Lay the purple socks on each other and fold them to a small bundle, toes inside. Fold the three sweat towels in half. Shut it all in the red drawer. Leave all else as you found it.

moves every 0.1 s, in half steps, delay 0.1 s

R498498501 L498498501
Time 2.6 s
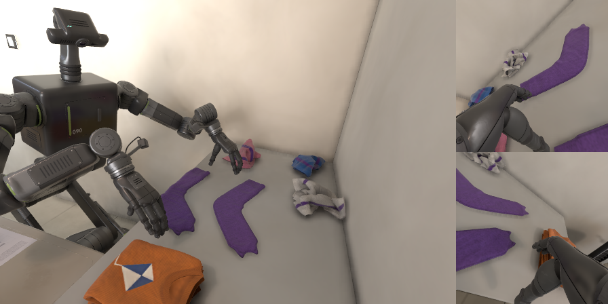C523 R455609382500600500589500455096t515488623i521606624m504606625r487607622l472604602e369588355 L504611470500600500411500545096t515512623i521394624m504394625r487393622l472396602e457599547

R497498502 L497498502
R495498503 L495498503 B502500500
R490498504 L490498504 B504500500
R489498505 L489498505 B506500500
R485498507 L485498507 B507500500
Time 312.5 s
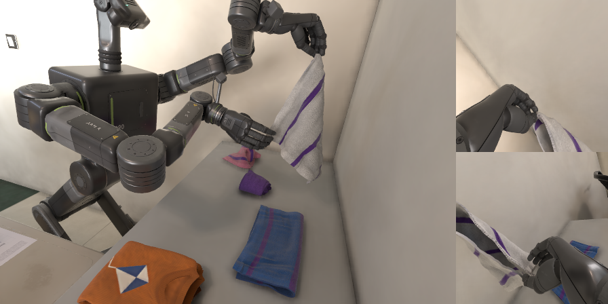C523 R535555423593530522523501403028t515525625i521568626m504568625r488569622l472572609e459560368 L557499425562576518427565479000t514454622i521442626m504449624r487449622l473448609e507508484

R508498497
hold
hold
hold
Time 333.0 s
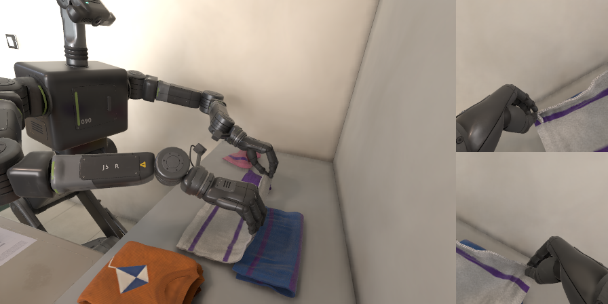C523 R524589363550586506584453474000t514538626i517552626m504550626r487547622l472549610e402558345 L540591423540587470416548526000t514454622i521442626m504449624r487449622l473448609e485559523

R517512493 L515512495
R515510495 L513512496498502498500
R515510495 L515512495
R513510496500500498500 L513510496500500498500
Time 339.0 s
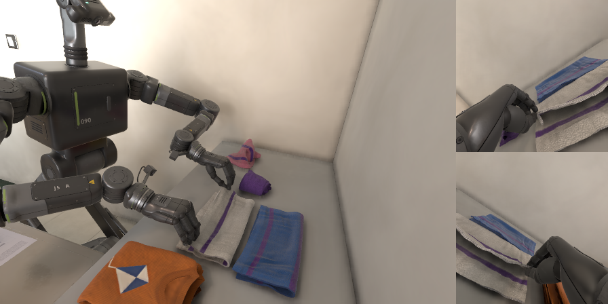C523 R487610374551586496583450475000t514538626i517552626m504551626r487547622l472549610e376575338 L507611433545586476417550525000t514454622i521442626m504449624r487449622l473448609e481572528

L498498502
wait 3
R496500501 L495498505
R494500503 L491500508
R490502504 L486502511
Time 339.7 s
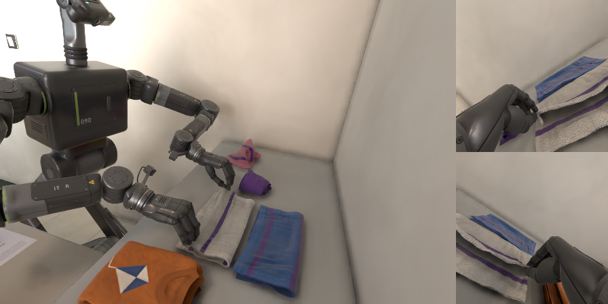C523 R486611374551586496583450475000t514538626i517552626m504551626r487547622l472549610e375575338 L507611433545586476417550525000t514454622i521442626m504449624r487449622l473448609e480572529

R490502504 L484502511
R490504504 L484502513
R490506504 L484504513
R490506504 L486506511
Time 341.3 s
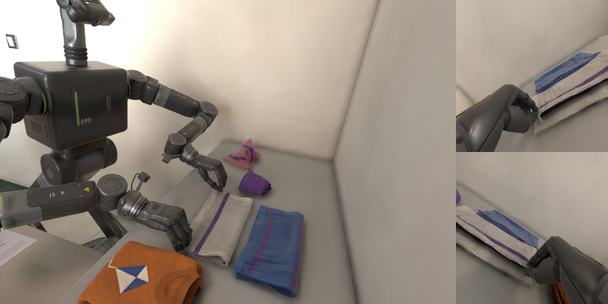C523 R482617375551586496583450475000t514538626i517552626m504551626r487547622l472549610e372579339 L501616437545586476417550525000t514452621i522441626m504449624r487449622l473448609e479575531

hold
R496498501
hold
R494500501
L496498503
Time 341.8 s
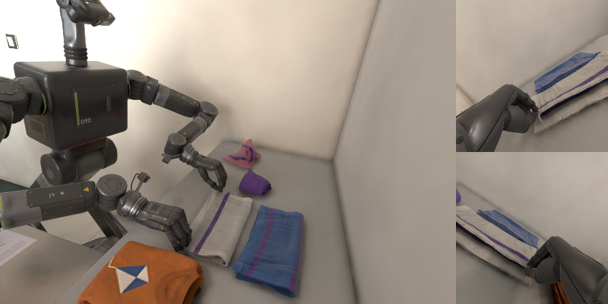C523 R482617375551586496583450475000t514538626i517552626m504551626r487547622l472549610e372579339 L501616437545586476417550525000t514452621i522441626m504449624r487449622l473448609e479575531

R494500503
R494498503 L496498503
R494498503 L496498503
R494498501t503529488 Lt503487494
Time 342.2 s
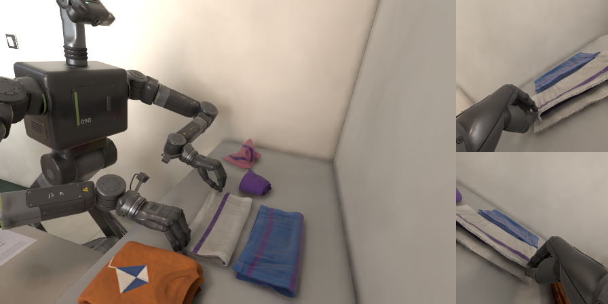C523 R481618376551586496583450475000t514538626i517552626m504551626r487547622l472549610e371580339 L500616437545586476417550525000t514452621i522441626m504449624r487449622l473448609e479575531

R494498501t503522492i503488496m501496497r500503500l500502500 L496498503t503492497i499511496m500500499r500499500l500498500
R494496503t502512496i504495498m500499498r500505500l500504500 L496498503t501503501i499505498m500496501r500495500l500495500
R494496503t501499498i503505499m500507499r500511500l500510500e501492496 L494496503t501512503i499501499m500493501r500492500l499492500
Rt499503498i501501499m500501499r500505500l500505500 L494496503t501513503l500494500
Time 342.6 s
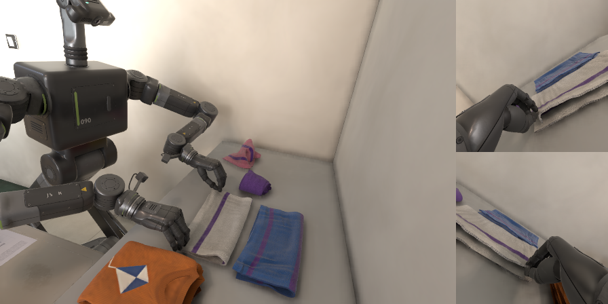C523 R480618376551586496583450475000t516537625i521553626m504553625r487552622l472553610e371579338 L500616438545586476417550525000t515456622i521443625m504445624r487445622l472443609e479575531

R496496501t499498499i501509500m500507500r500507500l500507500 L494496503t501513502i500497500m500494501r500494500l500494500
R496496503t499499499i501504498m500502500r500502500l501502500 L496496503t500506501
R494496503t499493499i501509498m500507500r500508500l500506500 L494496503t500504500i500496500m500496500r500496500l500496500
R494496503t500497500i500501500m500502500r500503500l500503500 L495496505i500497500m500497500l500497500
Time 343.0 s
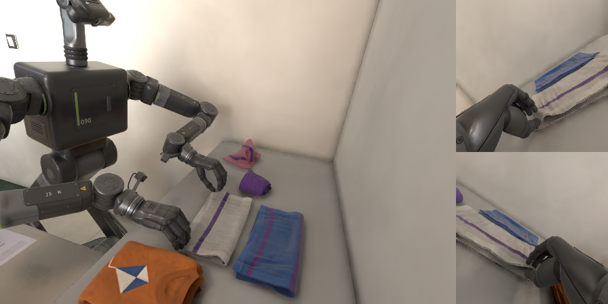C523 R479617376551586496583450475008t515536624i522559624m504558625r487558622l472560610e370578338 L499615438545586476417550525013t515467624i521440625m504439625r487439622l472437609e479575532

R494496501t500493501i500505501m500506500r500507500l500507500 L495496505t500503500i500496500m500496500r500496500l500496500
R494496503i499503501m500505500l500506500 L495494505
R492496503t500495500i499505500m500506500r500506500l500506500 L492494503t500504500i500496500m500496500r500496500l500496500
R490494504t500498500i500502500m500502500r500502500l500502500 L492494503m500498500
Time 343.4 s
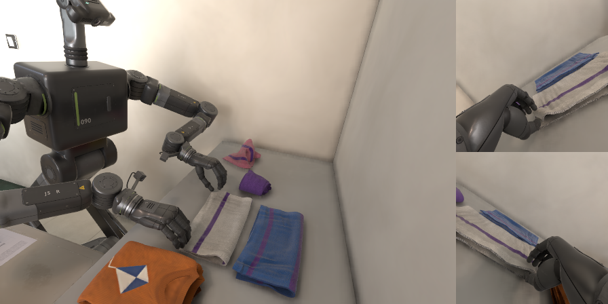C523 R478617377551586496583450475020t515529625i521565625m504565625r487565622l472567610e370578338 L498615439545586476417550525020t515470624i521436625m504435625r487435622l472433609e479575532

R488494504t500497500i500502500m500503500r500503500l500503500 L491494506t500503500i500497500m500498500r500497500l500497500
R487494504i500502500 L489494508t500503500i500497500m500498500l500498500
R483494507t500498500r500502500 L487494508t500502500
R481494509t501498500i500502500m500502500r500502500l500502500 L487494508t500502500m500498500r500499500l500498500
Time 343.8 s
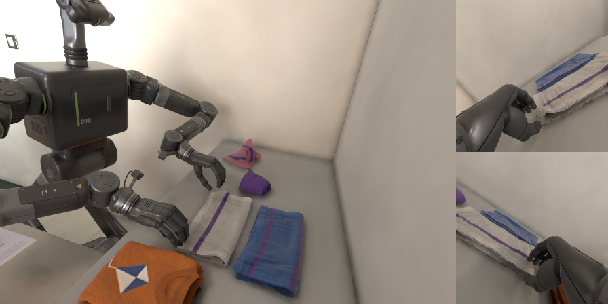C523 R476616377551586496583450475026t514527624i521567625m504567625r487568622l472570610e368578337 L496614440545586476417550525026t515474624i521432625m504433625r487432622l473430609e478575533

R481494509 L485492509r500499500
R481492507t500498500i500502500m500502500l500502500 L485492509t500502500i500499500m500499500r500498500
R485492507r500501500 L487490506m500499500l500499500
R487490506500500502500t500498500i500502500m500502500r500502500l500502500 L489488506t500502500i500498500m500498500r500498500l500498500
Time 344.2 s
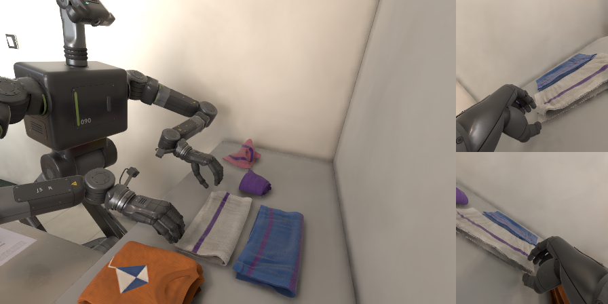C523 R473615379551586496583450475030t515525624i521569625m504569625r487569622l472572610e366578337 L494613441545586476417550525029t515475624i521431625m504431625r487430622l473429609e478576534

R493486505503500504500m500501500 L491486510501502504500e503484508
R497480505507500507500t500498500i500502500m500502500r500502500l500502500 L496482511501504508500t500502500i500498500m500498500r500498500l500498500
R499474506508500509500 L498478514504506510500
R499466506508500509500t500498500i500502500m500502500r500502500l501502500 L501474516504506510500t500502500i500498500m500498500r500498500l500498500
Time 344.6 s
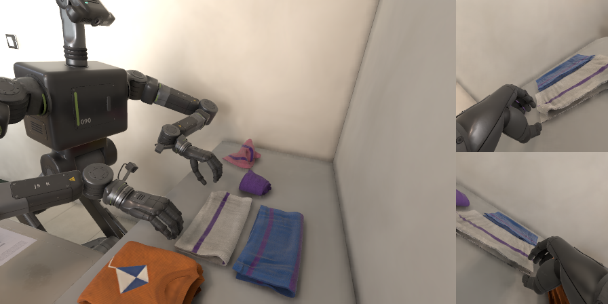C523 R472612380547588499585454473033t515523624i521571625m504571625r487572622l472574610e367575336 L493610443541588476416546527033t515477624i521429625m504429625r487428622l473426609e478572536

R499460508507500507500 L501470520504506510500
R499458508507500507500t500498500r500502500l500502500 L504466522501504508500t500502500i500498500m500498500r500498500l500498500
R500456510507498507500i500501500m500501500e515470493 L504466522503504508500
R504454510507498507500t500498500i500501500m500501500e517468493 L506466521503504508500t500502500
